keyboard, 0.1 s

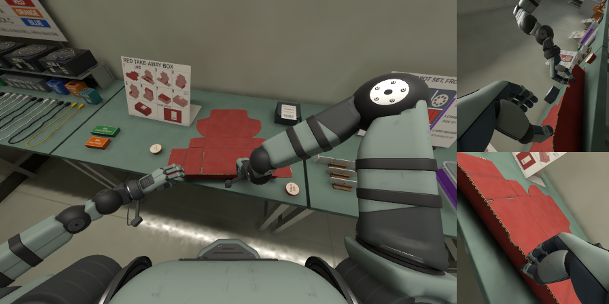R 46 553 287, -6 100 -5, -17 4 98, 0, tips 14 34 103, 17 44 104, 3 43 105, -11 40 102. L -177 492 239, 54 71 46, -65 69 -31, 44, tips 13 -11 104, 18 -67 105, 4 -68 105, -10 -68 102. Base. Head 0 54. Camera 1432, 0 81 59, 100 0 0

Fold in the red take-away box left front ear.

R> r2 w7 index -1 0 1
